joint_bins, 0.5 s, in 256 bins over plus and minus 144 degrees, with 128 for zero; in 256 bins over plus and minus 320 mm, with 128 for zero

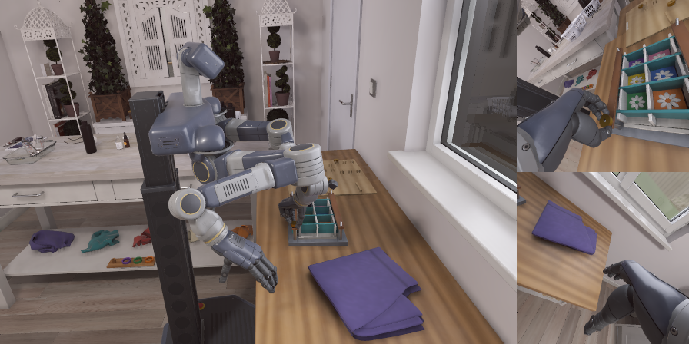R joints 44 101 89 111 -75 -115 -135, 140 -527 202, 0 0 -100, 96 -27 0, 96, tips 15 -12 123, 21 106 124, 4 106 125, -13 107 122, -28 104 102. L joints -39 88 -109 40 111 -115 -170, 341 -134 92, -2 4 -100, 38 -92 -4, 18, tips 15 -30 124, 24 -65 125, 5 -63 124, -10 -42 56, -22 -42 51. Torso joints 533. Base. Camera 113 -1178 755, 10 91 -40, 99 -13 -5

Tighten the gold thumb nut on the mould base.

128 128 128 128 128 128 128 255 128 128 128 128 128 128 128 128 128 128 128 128 128 128 128 132 128 130 126 136 130 144 60 127 138 131 129 123 129 128 123 130 128 128 128 128 128 128 127 128 128 128
